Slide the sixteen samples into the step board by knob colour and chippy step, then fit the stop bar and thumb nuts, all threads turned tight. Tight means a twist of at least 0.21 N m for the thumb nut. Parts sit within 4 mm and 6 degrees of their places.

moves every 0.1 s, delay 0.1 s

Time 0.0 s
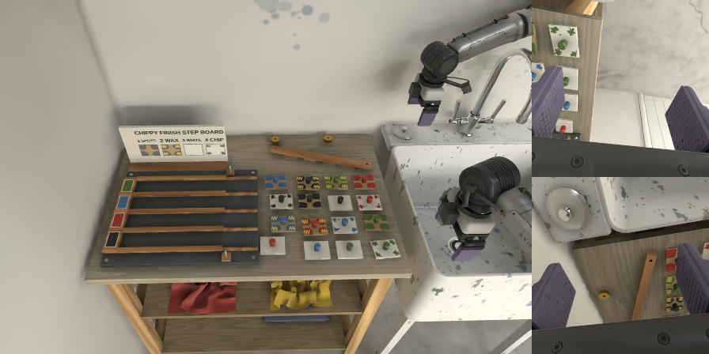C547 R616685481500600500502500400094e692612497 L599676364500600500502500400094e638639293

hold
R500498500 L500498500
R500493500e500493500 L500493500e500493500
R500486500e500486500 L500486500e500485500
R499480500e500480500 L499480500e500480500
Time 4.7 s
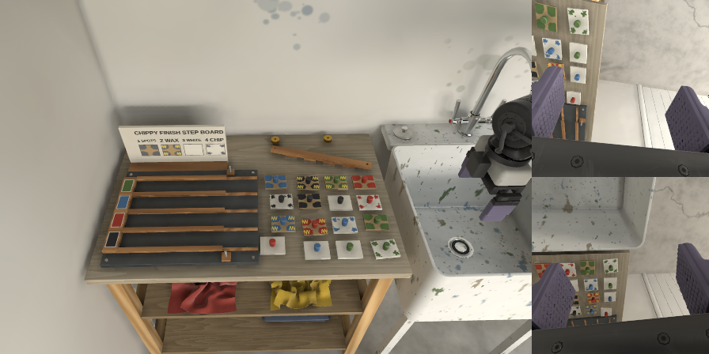C547 R655641400502599487526487404094e719620448 L599641364500600500502500400094e638604293

B503500493
R500500500 B506500486
B509500479
B512500472
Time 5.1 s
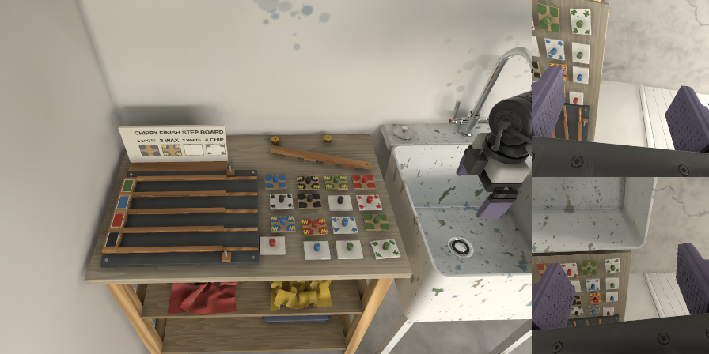C547 R655641401501599487524487404094e720620448 L598641366500600500500500400094e636604294

B515501465
B518501459
B521502454
B524503449
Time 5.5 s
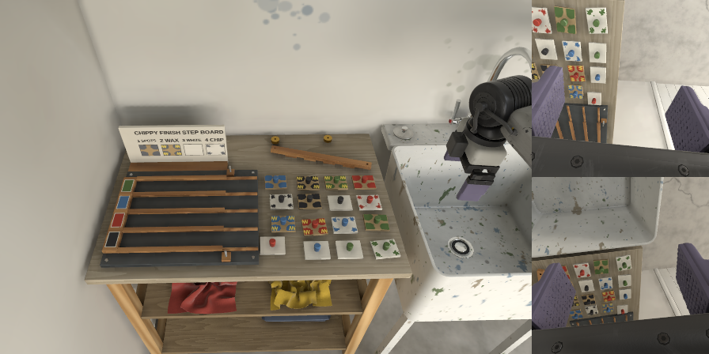C547 R653641406500599486514486402094e723620447 L594641377500600500489500401094e624604302

B528504443
B530506438
B533509434
B535511429
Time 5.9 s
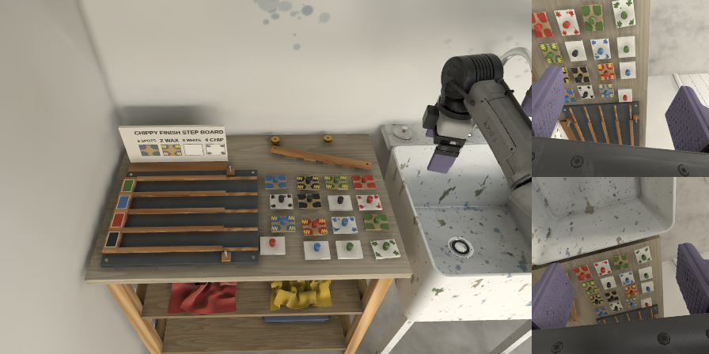C547 R651641414498599487497487401094e727620442 L587641396500600500473500404094e604604316

B537513426
B539516423
B540520421
B540523419
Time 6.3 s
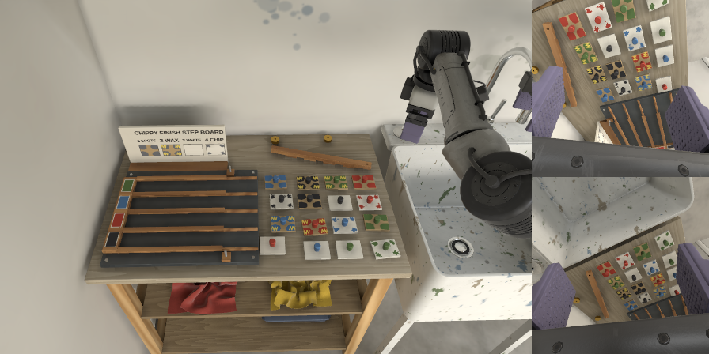C547 R648641421495599487475487404094e728620431 L582641418500600500452500412094e580604337

B539526417
B538529416
B537531416
B534533417
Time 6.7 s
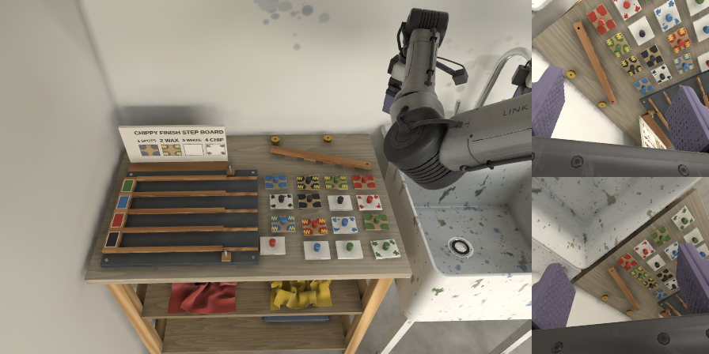C547 R645641425492599489452486413094e725620415 L580641438500600500431500427094e558604360

B531535417
B529536419
B525536421
B521536423
